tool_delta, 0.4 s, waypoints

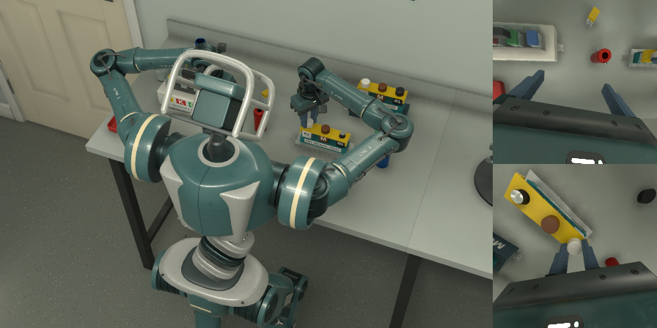R 121 1481 1390, -1 100 0, -84 -1 -55, 26. L -135 1394 1428, 17 95 25, 82 0 -57, 110. Base. Camera 2424, -4 77 64, 100 5 0

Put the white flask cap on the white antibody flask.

R500500504500500500495 B500500500
